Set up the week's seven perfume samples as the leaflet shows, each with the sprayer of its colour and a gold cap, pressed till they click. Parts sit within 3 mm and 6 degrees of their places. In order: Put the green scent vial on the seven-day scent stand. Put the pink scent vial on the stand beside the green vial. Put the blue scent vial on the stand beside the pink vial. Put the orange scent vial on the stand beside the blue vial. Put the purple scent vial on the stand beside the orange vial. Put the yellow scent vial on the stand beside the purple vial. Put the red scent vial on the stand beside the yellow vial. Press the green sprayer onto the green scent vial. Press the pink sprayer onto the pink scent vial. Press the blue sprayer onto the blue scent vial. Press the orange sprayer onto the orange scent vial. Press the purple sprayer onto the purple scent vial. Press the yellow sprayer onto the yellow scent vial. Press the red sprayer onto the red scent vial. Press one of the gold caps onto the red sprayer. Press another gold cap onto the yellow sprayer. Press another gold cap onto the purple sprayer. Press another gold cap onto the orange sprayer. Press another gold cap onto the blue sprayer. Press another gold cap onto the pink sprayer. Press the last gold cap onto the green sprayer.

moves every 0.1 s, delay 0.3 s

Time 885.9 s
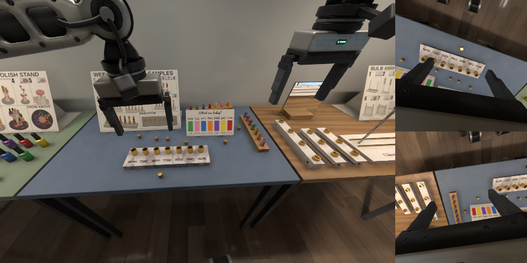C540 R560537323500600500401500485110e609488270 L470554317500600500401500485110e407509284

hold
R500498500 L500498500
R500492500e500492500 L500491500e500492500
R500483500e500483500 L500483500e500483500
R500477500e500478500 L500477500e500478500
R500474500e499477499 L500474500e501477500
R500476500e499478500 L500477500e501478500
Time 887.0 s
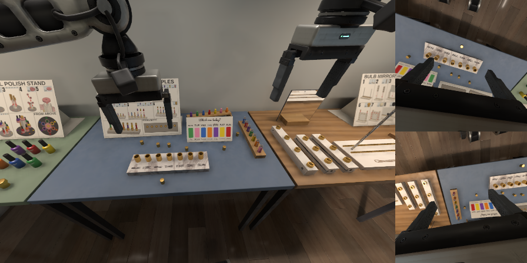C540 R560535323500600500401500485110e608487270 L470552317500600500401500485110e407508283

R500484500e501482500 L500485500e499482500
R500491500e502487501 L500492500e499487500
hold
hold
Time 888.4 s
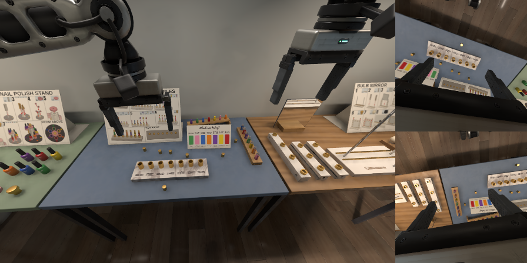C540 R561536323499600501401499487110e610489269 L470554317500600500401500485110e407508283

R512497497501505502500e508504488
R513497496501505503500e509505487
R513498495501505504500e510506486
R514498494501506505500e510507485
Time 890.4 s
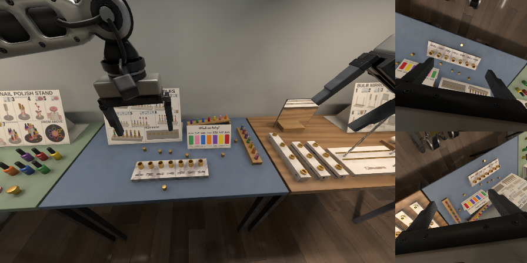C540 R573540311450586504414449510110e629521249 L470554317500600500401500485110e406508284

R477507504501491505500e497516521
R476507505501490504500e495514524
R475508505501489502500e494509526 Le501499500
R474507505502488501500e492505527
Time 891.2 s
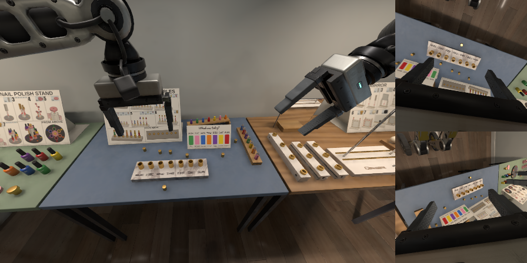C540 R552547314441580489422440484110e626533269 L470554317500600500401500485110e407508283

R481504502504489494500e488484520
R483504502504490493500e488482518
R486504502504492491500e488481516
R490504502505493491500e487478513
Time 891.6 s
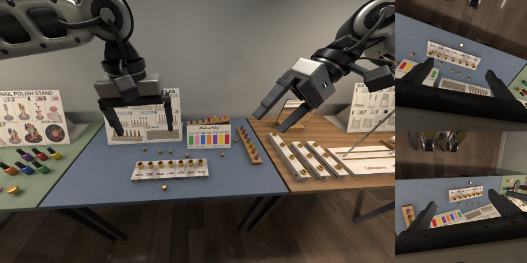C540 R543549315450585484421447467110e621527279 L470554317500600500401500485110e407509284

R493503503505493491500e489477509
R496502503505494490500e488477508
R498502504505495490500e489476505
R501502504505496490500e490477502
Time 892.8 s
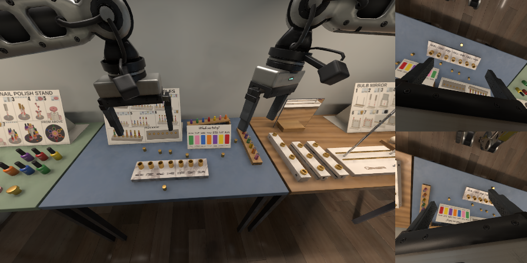C540 R541551320491600496417490445110e607499285 L470554317500600500401500485110e407509284

R505498502502500497500e497492497
R504499502501500498500e497494497
hold
R500499501500500499500
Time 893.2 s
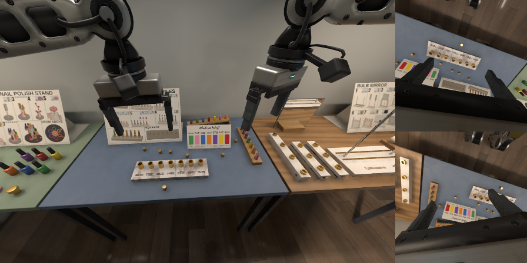C540 R544550322498600499417498445110e606495283 L470554317500600500401500485110e407509284

hold
hold
hold
B501500503
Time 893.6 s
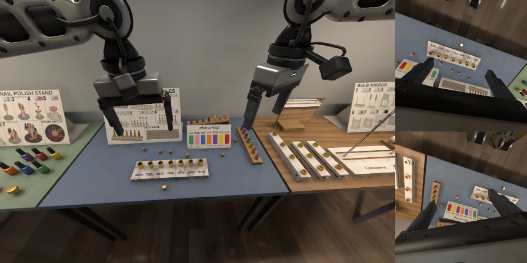C540 R544549322500600500417500445110e605494283 L470554317500600500401500485110e407509284

B502500511
B504500521
B506500531
L499500500 B508500541
B510501550
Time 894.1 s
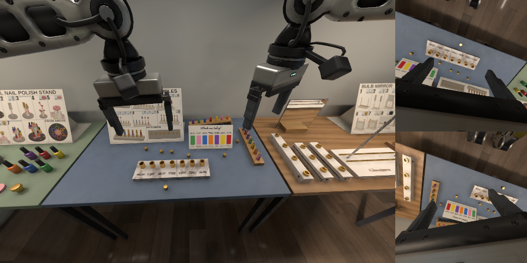C540 R544550322500600500417500445110e605494283 L470554317500600500401500485110e406509284

R499500500 L499500500 B512501558
B513501565
B513501570
R499500500 B514501574
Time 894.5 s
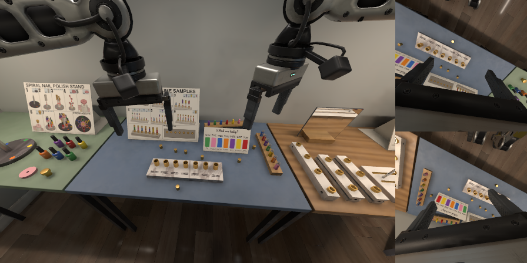C540 R544550322500600500417500445110e605494283 L470554316500600500401500485110e406509283

R499500500 L499500499 B515501576
B516501578
B515501578
L500500500 B515501576
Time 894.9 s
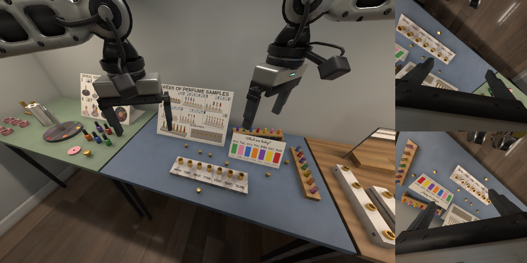C540 R544550322500600500417500445110e604494283 L470554316500600500401500485110e406509283

B514501572
B513501568
B512501562
B511500555
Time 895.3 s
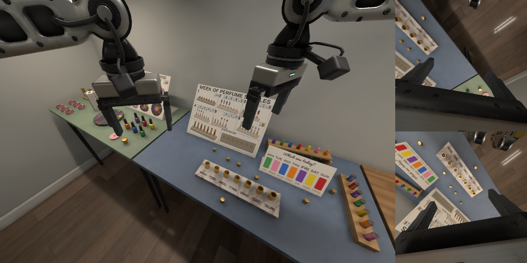C540 R544550322500600500417500445110e604494283 L470554316500600500401500485110e406509283

L501500500 B509500547
R501500500 B507500538
B506500528
R501500499 B504500518
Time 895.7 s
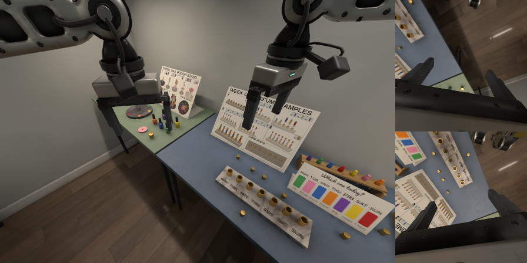C540 R544550322500600500417500445110e604494283 L470554316500600500401500485110e406509283

hold
L501500500 B501500497
R501499499 B503500486
B505500475
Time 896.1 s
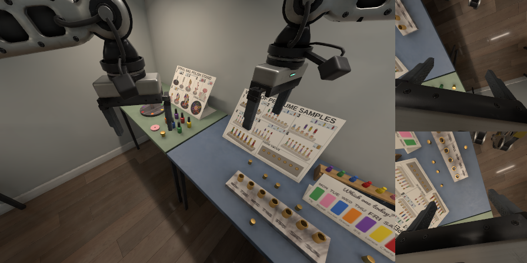C540 R544550322500600500417500445110e605494283 L470554316500600500401500485110e406509283

R501501501 L501500501 B507500465
B509500455
R501500500 B511499447
B513499440
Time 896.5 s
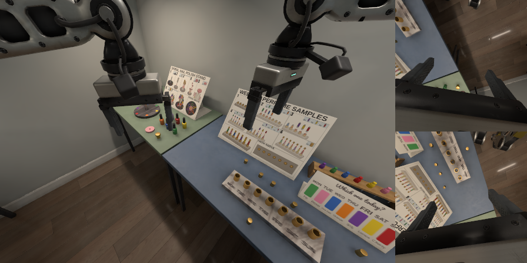C540 R544550322500600500417500445110e605494283 L470554317500600500401500485110e407509284

R501500500 L501500501 B514499433
B514499428
B515499425
B516499423
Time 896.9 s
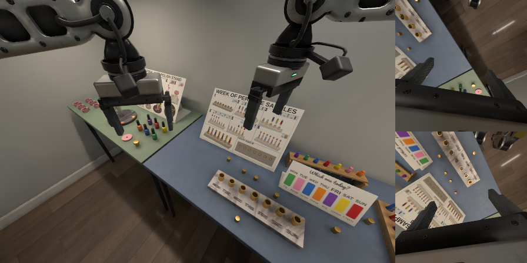C540 R545550322500600500417500445110e605494283 L470554317500600500401500485110e407509284

B516499422
B516499423
B515499426
B514499430
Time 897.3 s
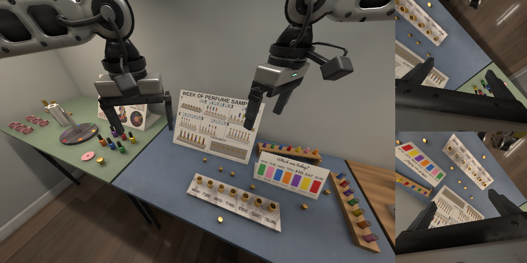C540 R545550322500600500417500445110e605494283 L470554317500600500401500485110e407509284

B513499435
B512499442
B510500450
B508500459
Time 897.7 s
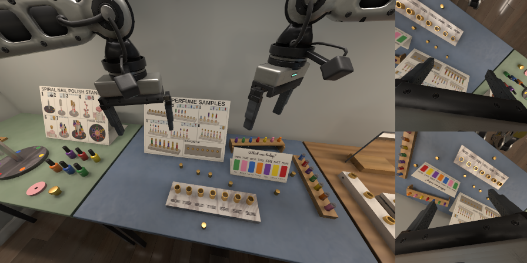C540 R545550322500600500417500445110e605494283 L470554317500600500401500485110e407509284

L499500499 B506500468
R499500500 B504500478
B502500489
hold
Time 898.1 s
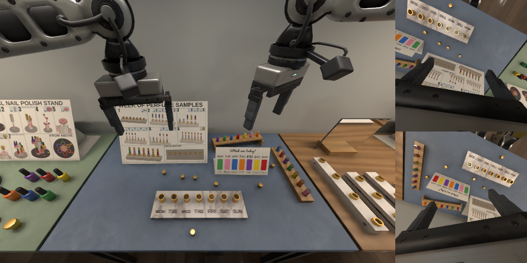C540 R545550322500600500417500445110e605494283 L470554317500600500401500485110e407509284

R499500500 L499500499
hold
hold
R501501500500501500460 L499499500
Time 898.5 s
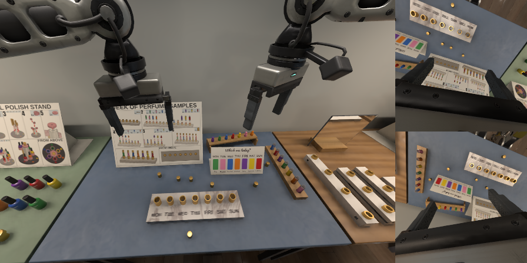C540 R544550322500600500417500445110e605494283 L470554317500600500401500485110e407509284

R506507502500504500460e506509501 L495494502
R513515505500508500460e511518502 L490487504
R520522508500512500460e516525501 L486481507
R525527509500514500464e517526498 L482477508
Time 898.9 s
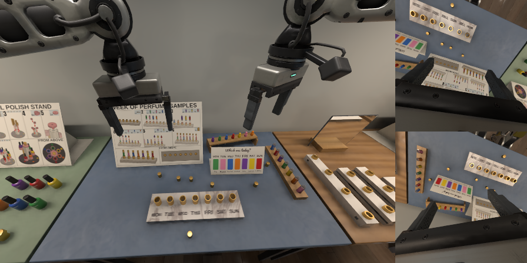C540 R545551322500600500415500447076e606496283 L469553317500600500401500485110e406508283

R527530509500516500500 L478474509
R528531510500517500500e516524494 L477472509e496487490
R528531510501517500500e515526494 L480475508e498482489
R528532510501517500500 L485481506e500483490
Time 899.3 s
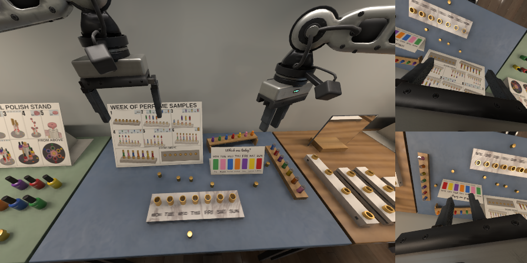C540 R555562326500600499406500466032e613506282 L461543320500600500401500485110e404505280

R528532510500517500500 L492490504e500491494
R528531510500517499500e509522494
R528531511500518499500e508520494
R529532510500518500500
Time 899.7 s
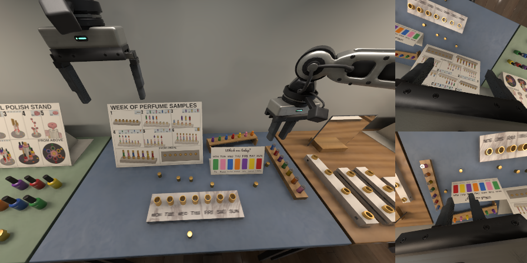C540 R568577330499600500400499492032e619516279 L455535323500600500401500485110e403499276

R528531510501517500500
R528531510501517500500
R528532510500517500500
R528532510500517500500
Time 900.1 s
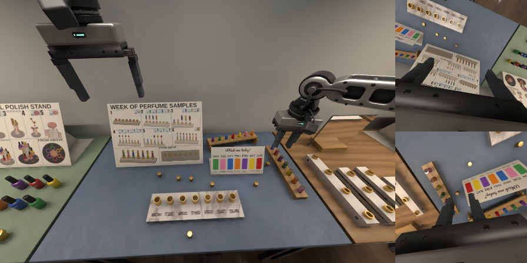C540 R581590335500600500402500519032e621523277 L455534323500600500401500485110e403499276

R528532511501517500500
R527531510501516500500e500513503
R524528509500514500500e499513504
R520525507500512500500
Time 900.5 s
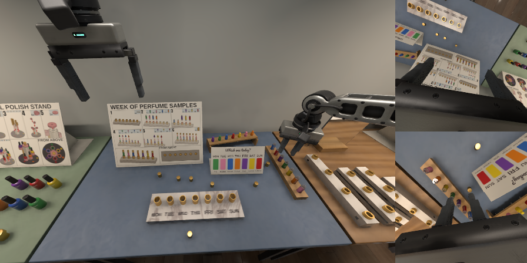C540 R593605339500600500410500544032e622527277 L455534323500600500401500485110e403499276

R513520505501508499500
R508516503500505499500
R503509501
hold
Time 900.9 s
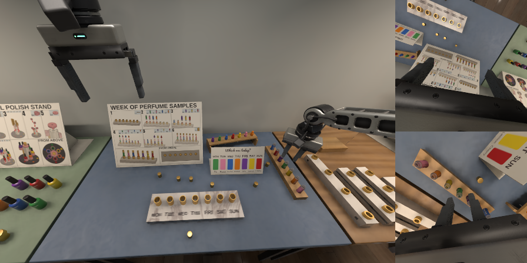C540 R602616342500600500420500559032e621532279 L455535323500600500401500485110e403499276

hold
hold
R501510500
R502519500501500500500
